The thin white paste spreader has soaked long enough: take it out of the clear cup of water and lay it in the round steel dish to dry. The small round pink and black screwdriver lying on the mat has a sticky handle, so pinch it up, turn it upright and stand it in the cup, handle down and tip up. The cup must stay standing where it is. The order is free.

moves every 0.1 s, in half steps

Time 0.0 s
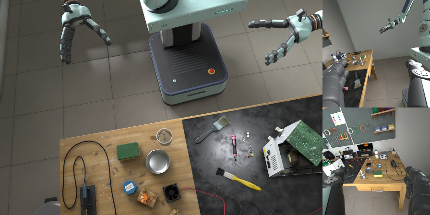C566 R411709404529531409405522477152t500408677i515590678m485590678e437619500 L579720412405522479481511598152t500592677i515409678m485409678e625643487

hold
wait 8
R502502498500498500500
R515512485500492502500t500504500i500497500m500497500
R528526468500484506500t500507500i500493500m500493500
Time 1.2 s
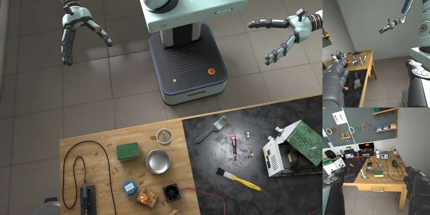C566 R413711402532531411406521473152t500411677i515588678m485588678e435620500 L579720413405522479481511598152t500592677i515409678m485409678e625643487

R541540450502476508500t500510500i500490500m500490500
R552550441501470510500t500510500i500490500m500490500
R558552435501466512500t500509500i500490500m500490500
R558552435501466512500t500507500i500490500m500490500
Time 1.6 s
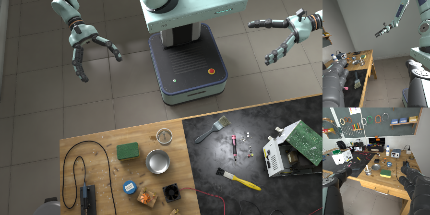C566 R425722390549535420413514452129t500423677i515575679m485575679e422626492 L578720412405522479481511598152t500592677i515409678m485409678e625643488

R556552435501468512500t500506499i500490499m500490499
R556552437501468512500t500506499i500490499m500490499
R556552437501468512500t500506500i500489500m500489500
R556552435501468512500t500507500i500489500m500489500
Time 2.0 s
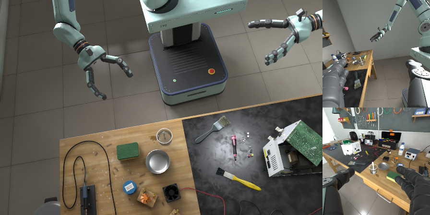C566 R437733376564540435426508433109t500430677i515562678m485562678e409636479 L578720412405522479481511598152t500592677i515409678m485409678e625643488

R558552435501468512500t500508500i500489500m500489500
R558552435501468512500t500509500i500489500m500489500
R558550435501468512500t500509500i500489499m500489499
R556550435501470512500t500509500i500488493m500488493
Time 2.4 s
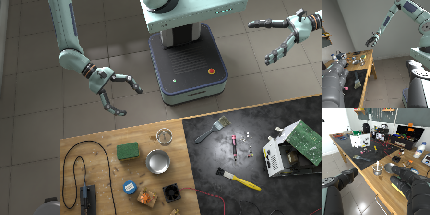C566 R450744362575547452445503417085t500441677i515548677m485548677e403649462 L578720412405522479481511598152t500592677i515409678m485409678e625643488

R556552435501470512500t500509500i500488488m500488488
R558552433501468512500t500509500i500489485m500489485
R560552433501468512500t500509497i500490489m500490489
R558550437501470512500t500510492i500490494m500490494
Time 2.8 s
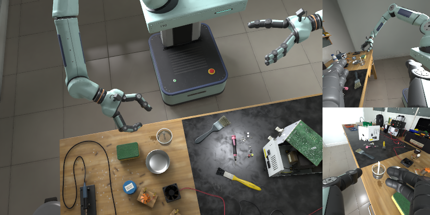C566 R462756348580553472466501406058t500453675i515533662m485533662e407664442 L578720412405522479481511598152t500592677i515409678m485409678e625643488

R549542447501474510500t500511487i500490498m500490498
R539534458500480508500t500510485i500494499m500494499
R521518475500490504500t500510489i500496499m500496499
R506506492t500508495
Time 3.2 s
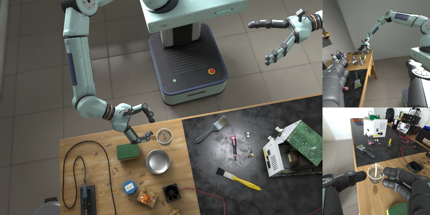C566 R469762341580557483479501402036t500466659i515526660m485526660e414675429 L579720412405522479481511598152t500592677i515409678m485409678e625643488

Rt500507499
Rt500506500i500499500m500499500
Rt500498501i500498500m500498500
R506502498t500503500i500499500m500499500
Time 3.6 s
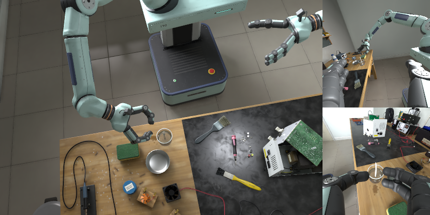C566 R468762341580557482478500402031t500471659i515524660m485524660e414675429 L578720412405522479481511598152t500592677i515409678m485409678e625643487

R518510497t500502500
R533522492i500501500m500501500
R543530490
R545530491
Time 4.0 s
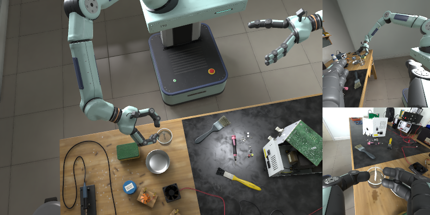C566 R476767339580557482478500402028t500474659i515525660m485525660e416678426 L579720412405522479481511598152t500592677i515409678m485409678e625643487

R539526492
R528518494
R518514495
R510508499
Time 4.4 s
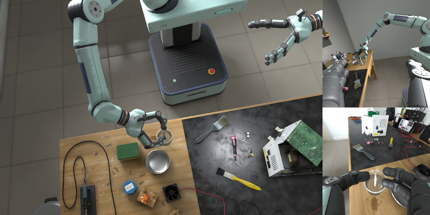C566 R481771338580557482478500402028t500474659i515525660m485525660e419681424 L579720412405522479481511598152t500592677i515409678m485409678e625643487

R504504498
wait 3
Rt500503500i500497500m500497500
Rt500505500i500495500m500495500
hold
